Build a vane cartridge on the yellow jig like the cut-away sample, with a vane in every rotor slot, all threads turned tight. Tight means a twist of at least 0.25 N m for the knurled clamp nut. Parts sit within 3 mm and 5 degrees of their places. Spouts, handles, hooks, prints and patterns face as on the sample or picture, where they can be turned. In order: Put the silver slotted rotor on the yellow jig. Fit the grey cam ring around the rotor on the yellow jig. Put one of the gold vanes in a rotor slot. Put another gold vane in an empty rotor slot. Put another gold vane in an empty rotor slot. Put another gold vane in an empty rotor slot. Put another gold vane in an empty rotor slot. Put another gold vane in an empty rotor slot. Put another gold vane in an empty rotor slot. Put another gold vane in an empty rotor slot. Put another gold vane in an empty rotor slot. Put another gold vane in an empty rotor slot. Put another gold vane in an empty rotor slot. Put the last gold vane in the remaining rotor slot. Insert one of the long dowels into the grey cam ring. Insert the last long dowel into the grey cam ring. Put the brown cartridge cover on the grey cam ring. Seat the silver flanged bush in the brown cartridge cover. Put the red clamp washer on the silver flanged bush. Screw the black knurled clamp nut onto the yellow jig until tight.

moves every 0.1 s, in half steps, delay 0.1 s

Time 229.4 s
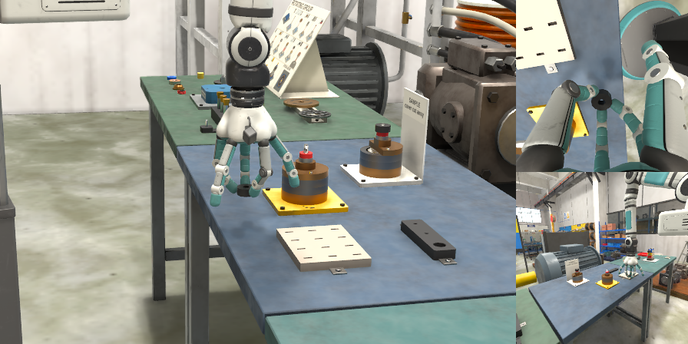C517 R498617616500600500435500576027t500478647i590471645m512517647r487518646l411471645e492453615

R551434564500446500500
R560452572500438500500
R565466576500432500500
R566480579502432501500
R562492577502434501500
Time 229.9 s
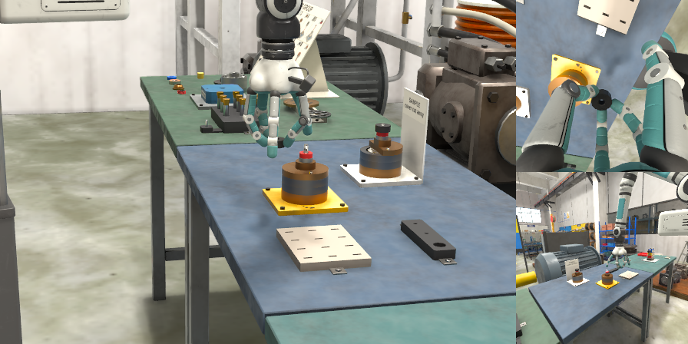C517 R513601633500600499405500533027t500478647i590471645m512517647r487518646l411471645e482441625

R553504564500444500500
R540512548501458498500
R522514525503476499500
R508510508503490499500
R502504501
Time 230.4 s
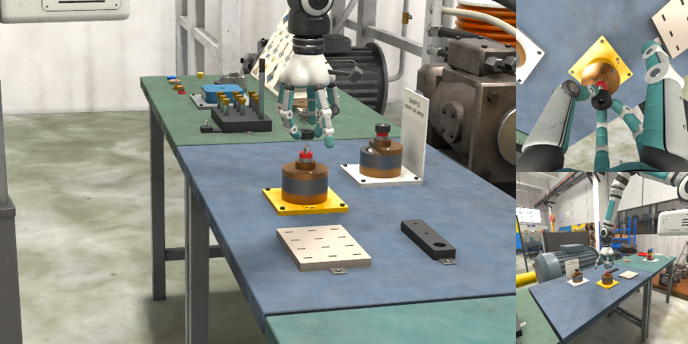C517 R526602649500600500401500488027t500478647i590471645m512517647r487518646l411471645e484447633

hold
hold
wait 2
R498498495m495490495
hold
hold
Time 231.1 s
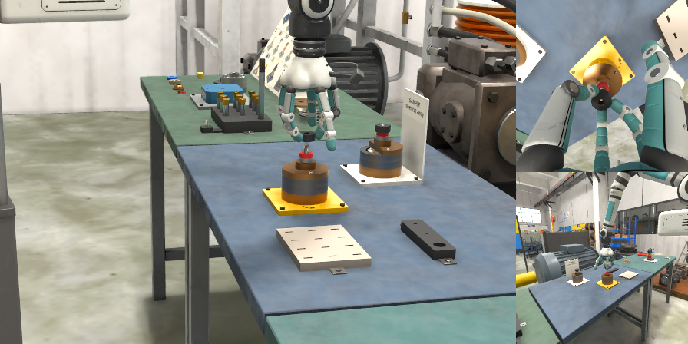C517 R526603649500600500401500487027t500478647i590471645m513517647r487518646l411471645e485448633

hold
R499502497
R499508497
R499516497
R499520497
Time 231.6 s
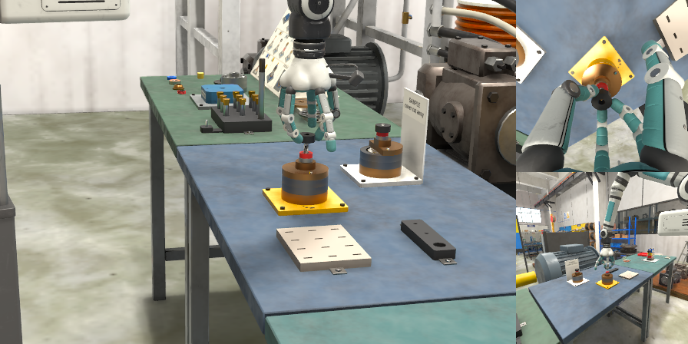C517 R526604649500600500401500487027t500478647i590471645m513517647r487518646l411471645e485449633

R499516497
R499510497
R499504497
hold
hold
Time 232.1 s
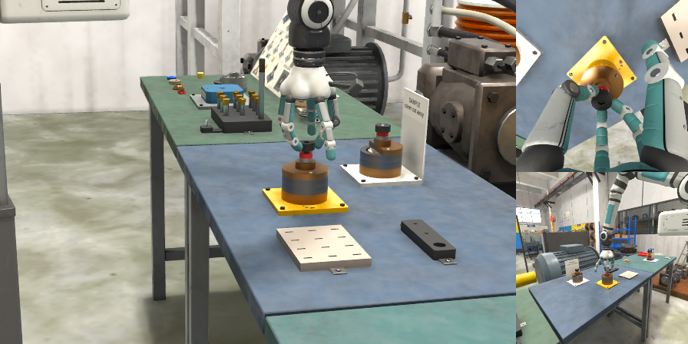C517 R526608649500600500401500487027t500478647i590471645m513517647r487518647l411471645e487452634

R499500497500510500500m495491495r504493496
R499500497500522500500
R499500497500536500500t500510495m495492496r504493497
R499500497500550500500
R499500497500574500500
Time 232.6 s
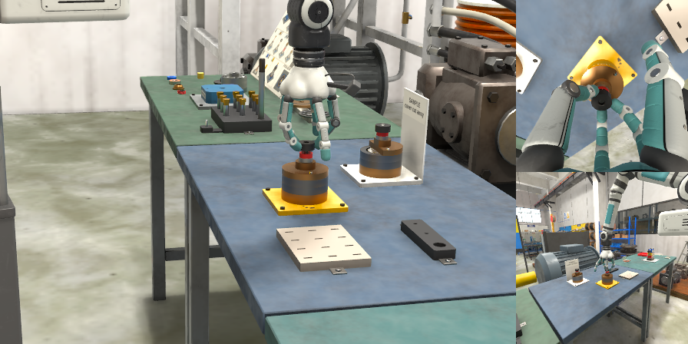C517 R526608649500600500400500502028t500478647i590471645m513517647r487518646l411471645e487452634

R499500497500594500500
R499500497500602500500
R499500497500604500500
R499500497500606500500
R499500497500606500500
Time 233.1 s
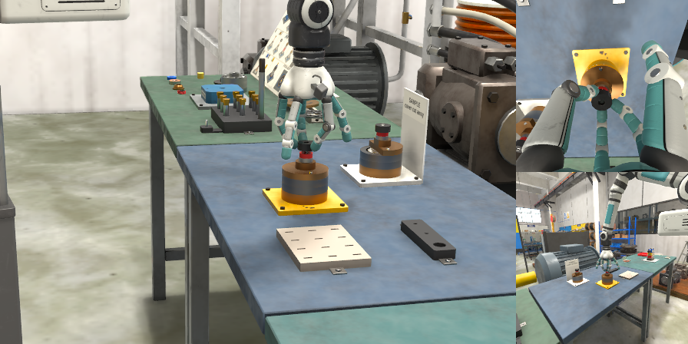C517 R526608649500600500435500576028t500478646i590471645m513517647r487518647l411471645e487452634

R499500497502604501500
R499500497502604501500
R499500497500604500500
R499500497500604500500
R499500497500604500500
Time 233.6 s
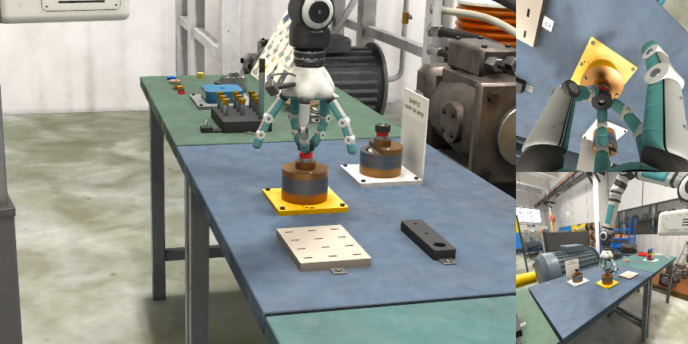C517 R526608649500600500526500596028t500478646i590471645m513517647r487518647l411471645e487452634

R499500497500604500500
R497500497500604500500
R497500497500606500500
R497500497500606500500
R497500497500604500500
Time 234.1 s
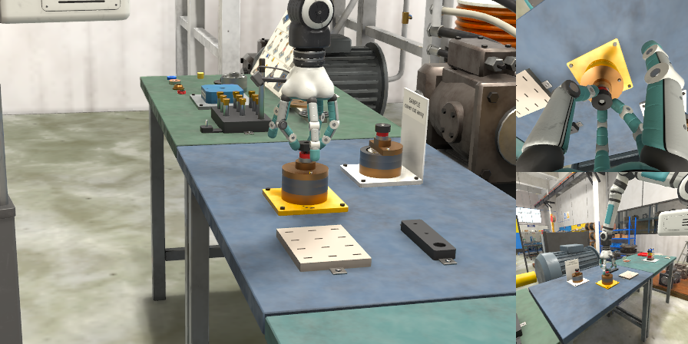C517 R526608649500600500595500532028t500478646i590471645m513517647r487518647l411471645e487452634

R499500497500604500500
R499500497502604501500
R497500497502604501500
R497500497500604500500
R499500497500604500500
